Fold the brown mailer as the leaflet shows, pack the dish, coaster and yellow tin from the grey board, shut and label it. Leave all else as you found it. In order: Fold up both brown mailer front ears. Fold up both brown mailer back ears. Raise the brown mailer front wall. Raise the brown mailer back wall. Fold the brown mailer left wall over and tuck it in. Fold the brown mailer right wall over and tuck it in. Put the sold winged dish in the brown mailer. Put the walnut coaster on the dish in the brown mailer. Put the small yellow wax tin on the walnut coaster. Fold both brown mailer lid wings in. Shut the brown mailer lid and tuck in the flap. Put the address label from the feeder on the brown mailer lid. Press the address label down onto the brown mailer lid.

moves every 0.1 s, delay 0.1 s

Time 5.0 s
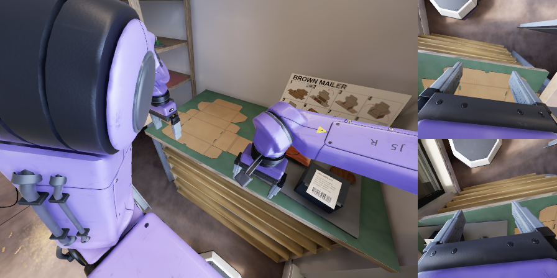C545 R529596300500600500418500557094e588530241 L458590350500600500418500557094e475508273 E535545

hold
R500498500 L500498500
R500493500e500493500 L500493500e500493500
R500486500e500486500 L500486500e500486500
R500479500e500479500 L500479500e500479500
R500474499e500476499 L500474499e500477499
R500471499e499474499 L500471499e499475498
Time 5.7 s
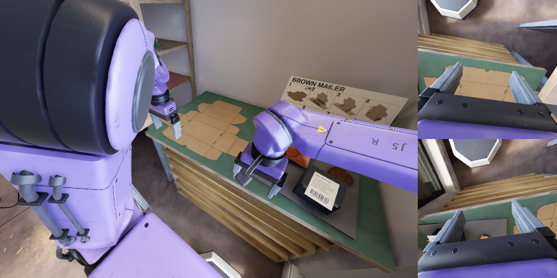C545 R529596300500600500418500557094e588530241 L458589351500600500418500557094e475508273 E535545

R500471500e500474499 L500471500e499475498
R500473500e500475500 L500474500e499475500
R500475500e500475500 L500475500e500475500
R500476500e500475500 L500476500e500475500
R500476500e500475500 L500476500e500475500
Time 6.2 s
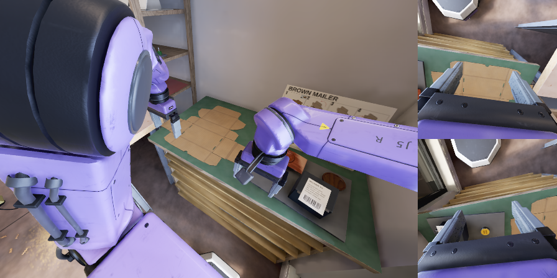C545 R529594300500600500418500557094e588530240 L458588350500600500418500557094e475508272 E535545

R500476500e500476500 L500476500e500476500
R500476500e500476500 L500476500e500476500
R500476500e500476500 L500476500e500476500
R500476500e500476500 L500476500e500476500
R500477500e500476500 L500476500e500476500
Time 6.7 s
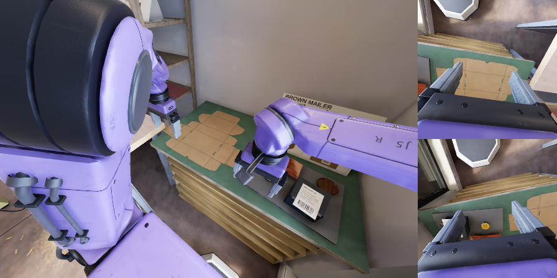C545 R529594300500600500418500557094e588530240 L458588351500600500418500557094e475508272 E535545

R500477500e500476500 L500477500e500476500
R500479500e501477501 L500479500e501476501
R500484500e501480502 L500485499e502478502
L500492500
hold
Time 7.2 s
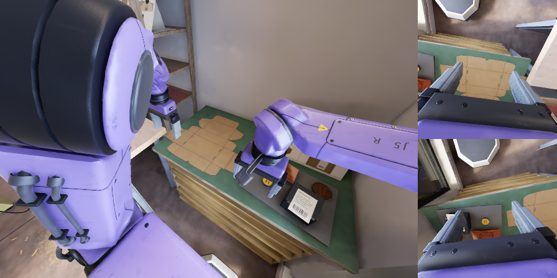C545 R529595300500600500418500557094e588530241 L458589351500600500418500557094e475508273 E535545

hold
hold
hold
R500499499 L500499499
hold
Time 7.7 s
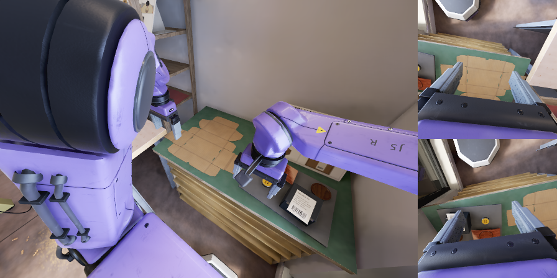C545 R529596300500600500418500557094e588530241 L458590351500600500418500557094e475508273 E535545

L500502498499500501500
L500510495496500502500e497499506
L500521490490500504500e493499514
L499533484485500507500e488499524
L499542477481500510500e485500532
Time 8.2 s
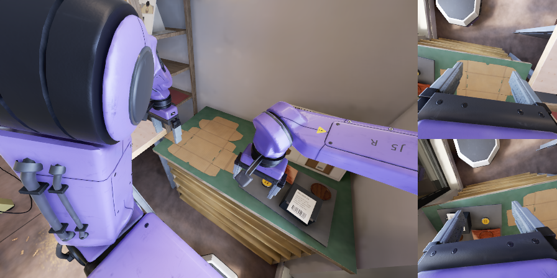C544 R529596300500600500418500557094e588530241 L458595348497600492418502557094e474508275 E535545

L499549471479501513500e482502539
L500552467478504515500e478505546
L500552464479507516500e474510551
L503550465482509516500e470516555
L507548468487512514500e466522556
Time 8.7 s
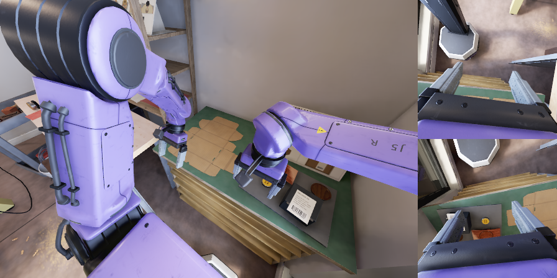C545 R529596300500600500418500557094e588530241 L458618334474588461420503560094e466509293 E535545

L513546474492513510500e463528555
L520543480499513504500e460534552
L529539487505511499500e458538547
L537534494511508493500e456541540
L543527501515503488500e455543533
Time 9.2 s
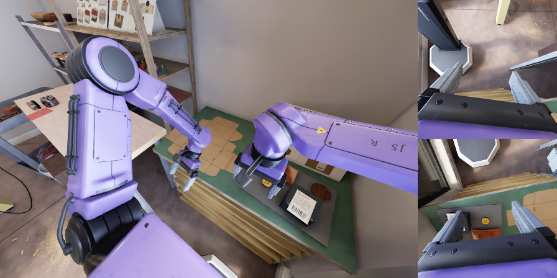C545 R529596300500600500418500557094e589530241 L466638324457582463433498575094e449523318 E535545

L547520508518498484500e455543526
L547512514519494482500e457542519
L544504518518490481500e461538512
L539498521517488481500e464535507
L532494522515487483500e469530503
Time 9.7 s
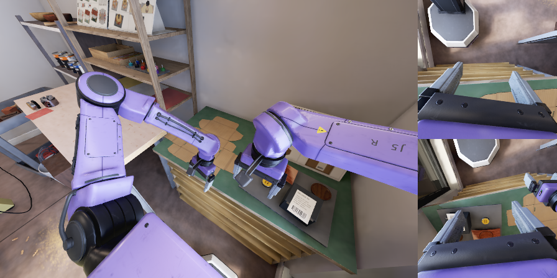C545 R529596300500600500418500557094e589530241 L487645329481597486428495569094e431542330 E535545

L524493520512488486500e475524501
L517493516508491489500e482517499
L510495510505494493500e489510499
Le494505499
hold
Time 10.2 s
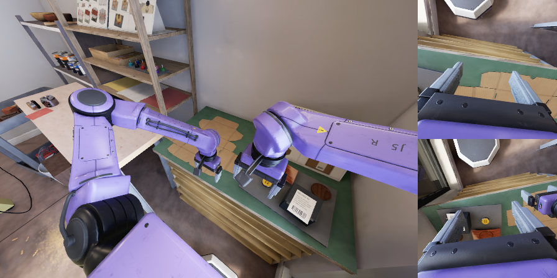C545 R529596300500600500418500557094e589530241 L496642336500600499418500557094e421552331 E535545

L500500500
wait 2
B500500502
B500500507
B500500515
B500500523
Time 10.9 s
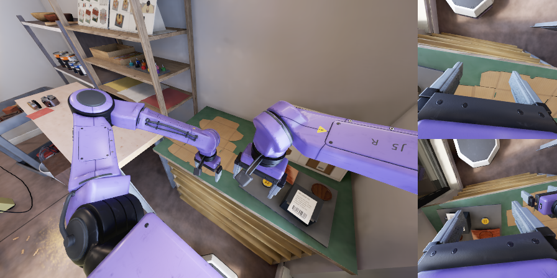C545 R529596300500600500418500557094e588530241 L496642337500600500418500557094e420552331 E535545

B500500531
L498500500 B500500539
R499500500 B500500546
R499500500 B500500553
B500500559
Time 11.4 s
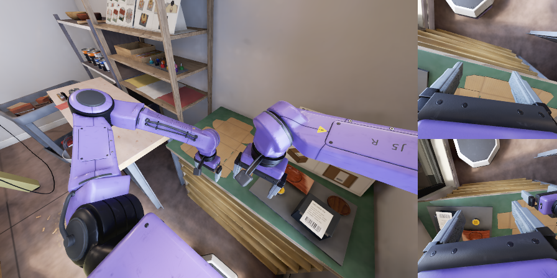C545 R529596300500600500418500557094e588530241 L496642337500600500418500557094e420552331 E535545

R499500500 B500500564
B500500569
B500500574
B500500578
R499499500 B500500581
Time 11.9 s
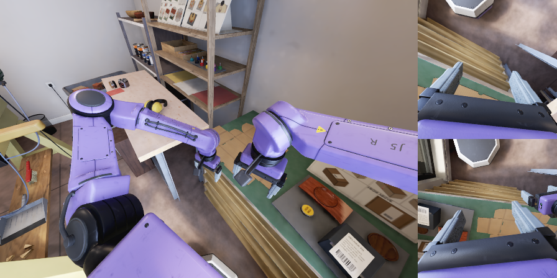C545 R529596300500600500418500557094e588530241 L496642337500600500418500557094e420552330 E535545

L499499500 B500500584
B500500586
B500500587
B500500587
L500500499 B500500587
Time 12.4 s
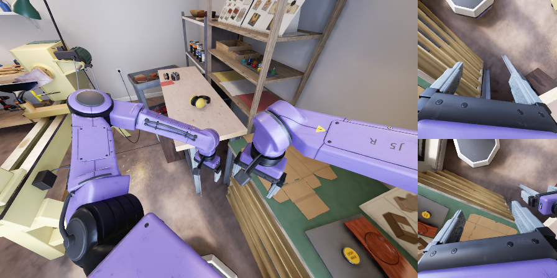C545 R529596300500600500418500557094e588530241 L496642337500600500418500557094e419552330 E535545

B500500585
B500500583
B500500580
B500500577
B500500572
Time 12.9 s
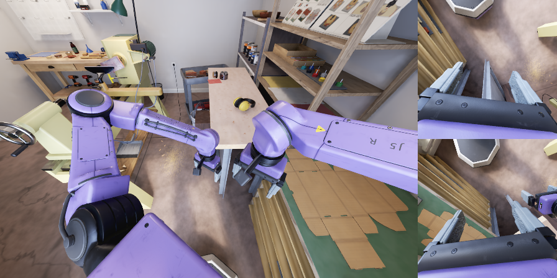C545 R529596300500600500418500557094e588530241 L496642337500600500418500557094e420552330 E535545

B500500568
B500500562
B500500556
R501500499 L501500500 B500500549
B500500543
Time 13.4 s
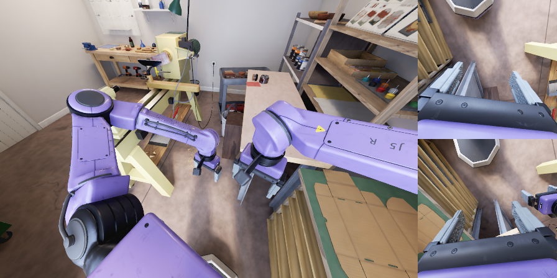C545 R529596300500600500418500557094e588530241 L496642337500600500418500557094e420552330 E535545

B500500536
B500500528
B500500519
L501500499 B500500511
R502500499 L502500499 B501500505
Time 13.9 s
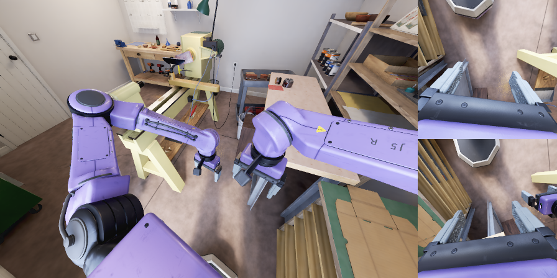C545 R529596300500600500418500557094e588530241 L496642337500600500418500557094e420552330 E535545

B507500501
B516500499
B527500499
B538500499
B547500499
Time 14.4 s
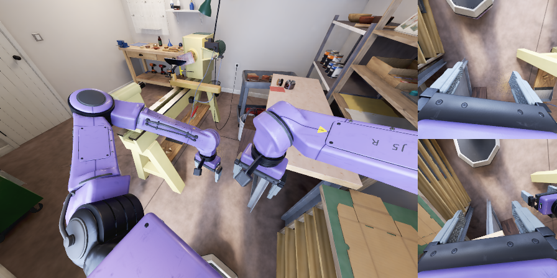C544 R530596300500600500418500557094e589530242 L497642337500600500418500557094e421552332 E535545

L502501503 B555500499
B561500499
B566500500
B569500500
B570500499
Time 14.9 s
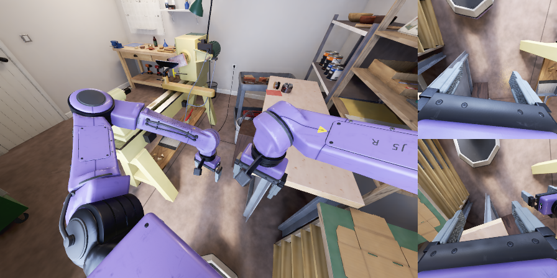C544 R530596300500600500418500557094e589530241 L496642337500600500418500557094e420552331 E535545

B570500499
B568500499
B565500500
B559500499
B552500500
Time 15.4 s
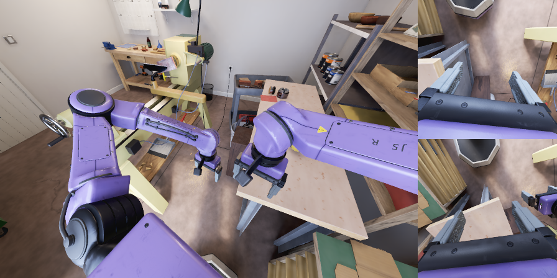C545 R529596299500600500418500557094e588530240 L496642336500600500418500557094e420552330 E535545

B544500500
R498499498 B535500500
B525500499
B514500500
B505500499
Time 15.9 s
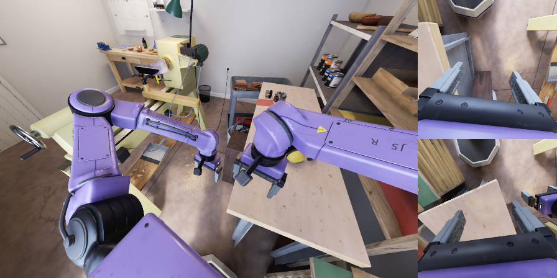C545 R529596299500600500418500557094e588530240 L496642336500600499418500557094e420552330 E535545

B500500494
B499500486
B499500477
B500500469
B500500461
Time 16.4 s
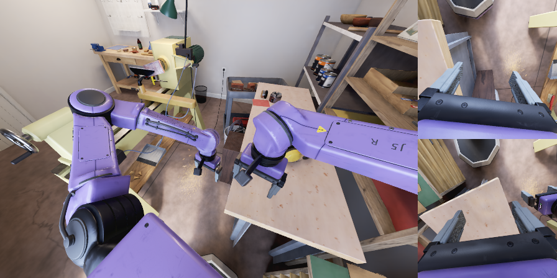C544 R530596300500600500418500557094e589530241 L497642337500600500418500557094e421552331 E535545

R502500499 L502500500 B500500454
B500500447
B500500441
B500500436
L501500500500501500500 B500500430
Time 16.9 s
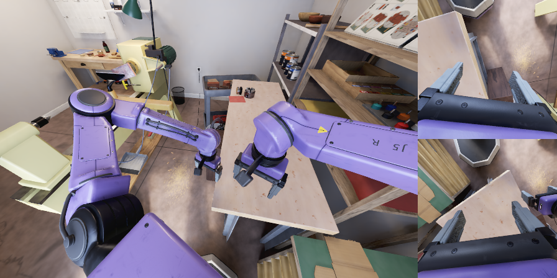C545 R530596299500600500418500557094e589530241 L497642337500600500418500557094e421552331 E535545

B500500425
B500500421
B500500419
B500500416
B500500414
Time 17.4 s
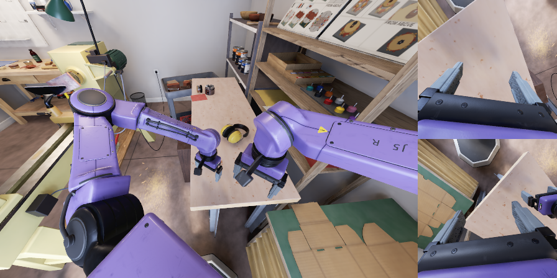C545 R530596299500600500418500557094e589530241 L497642337500600500418500557094e421552331 E535545

B500500413
B500500413
B500500414
B500500415
B500500417
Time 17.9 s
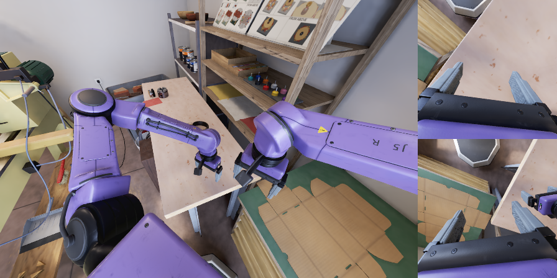C545 R530596299500600500418500557094e589530240 L497642337500600500418500557094e421552331 E535545

B500500420
B500500425
B500500429
B500500434
B500500439
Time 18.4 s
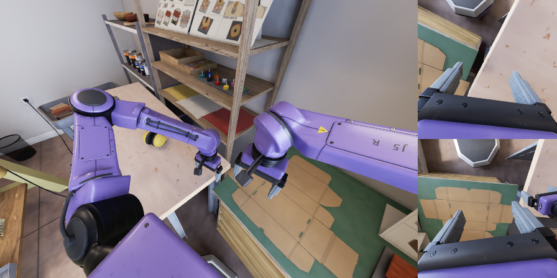C545 R530596299500600500418500557094e588530241 L497642337500600500418500557094e420552331 E535545

B500500446
B500500452
B500500460
L499500500 B500500467
R499500500 B500500475
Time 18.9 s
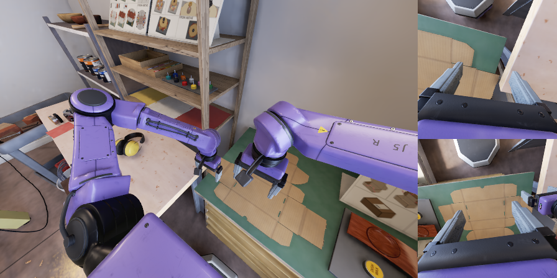C545 R530596299500600500418500557094e588530241 L497642337500600500418500557094e420552331 E535545

B500500483
R499500501 L498500500500499500500 B500500492
hold
R499500500
L500499500
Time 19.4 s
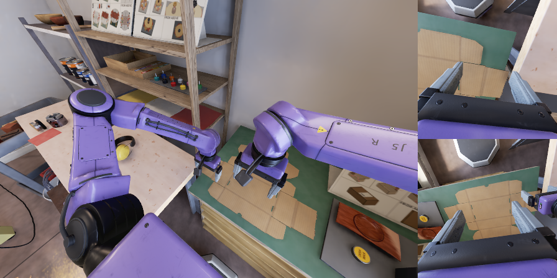C545 R529596300500600500418500557094e588530241 L496642337500600500418500557094e420552331 E535545

hold
hold
hold
hold
hold
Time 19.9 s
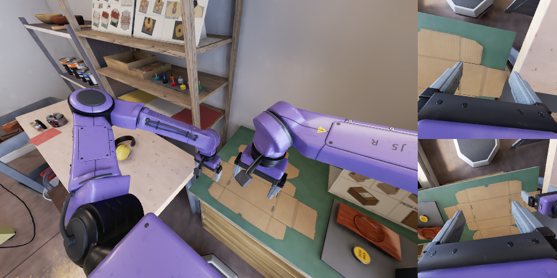C545 R529596300500600500418500557094e588530241 L496642337500600500418500557094e420552331 E535545

E490501
E466503
E433506
E400509
E378511
E372511
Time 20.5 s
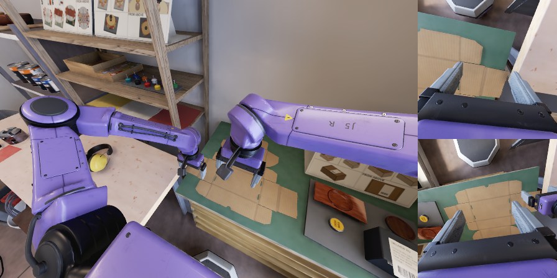C546 R513596305500600500407500538094e584530261 L473641334500600500407500537094e400551312 E522546

E384510
E411508
hold
hold
hold
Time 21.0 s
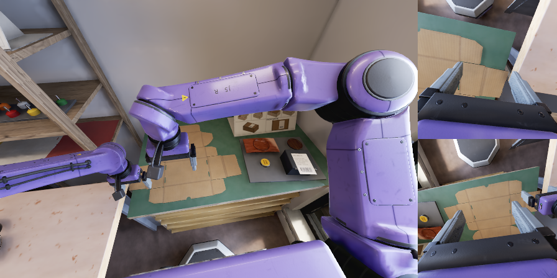C548 R471595303500600500401500483094e554529302 L422640306500600500401500483094e371550249 E490549

hold
hold
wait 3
R499500503501501501500
R497501508503502503500
R494502516506504505500
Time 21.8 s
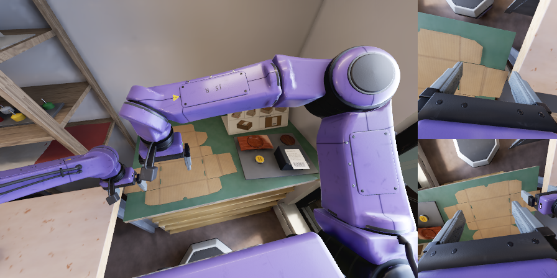C549 R469595303499600501402499481094e552529304 L419640304500600500402500480094e371550245 E489549

R490502524510506508500
R486501532513508511500
R483499538515509515500
R479495543517510519500e510507506
R476491547518511523500
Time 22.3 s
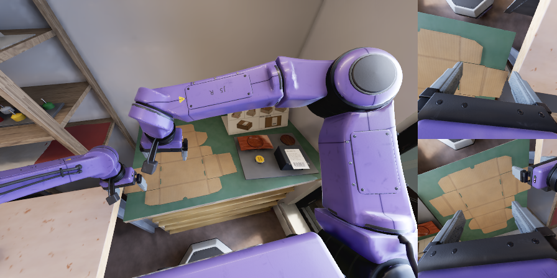C549 R463595316484597519401486491094e554529305 L419640304500600500402500480094e371550245 E489549

R474485549518510527500
R472480548518508530500
R471474543517505533500e516508505
R470469535515502535500e516508504
R471466524511497536500e518509504
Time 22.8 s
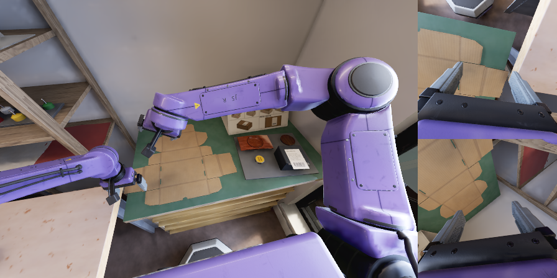C549 R451587337450573547416446494094e560534307 L419640304500600500402500480094e371550245 E489549

R473466512508492536500e519512505
R477469498504486534500e520512505
R483475484501480530500e521513504
R490484471497475524500e521514504
R497497460494471517500e521516504
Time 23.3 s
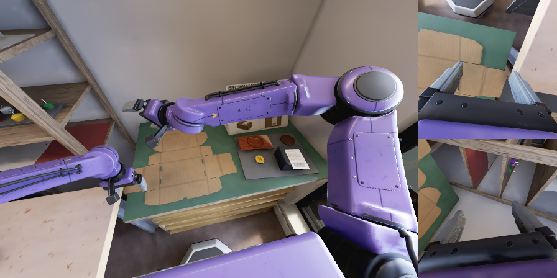C549 R440573339414533538456413478094e568538309 L419640304500600500402500480094e371550245 E489549

R506511452492469508500e521516503
R517527448490469499500e521516502
R527539448489470491500e521515501
R539554451489472482500e519516501
R549564457490475475500e519515500
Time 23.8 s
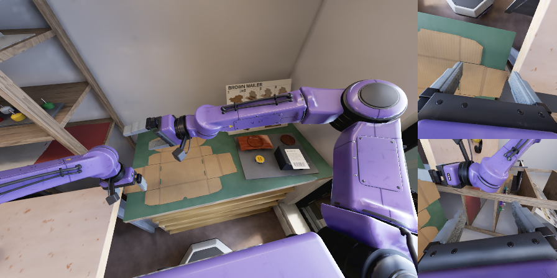C549 R446582317405531491472407475094e577544310 L419640304500600500402500480094e371550245 E489549

R557569468493480469500e518514499
R563572479496486465500e516512498
R567571491499491462500e515512498
R570567501502496462500e513512498
R570560510506500462500e514509497
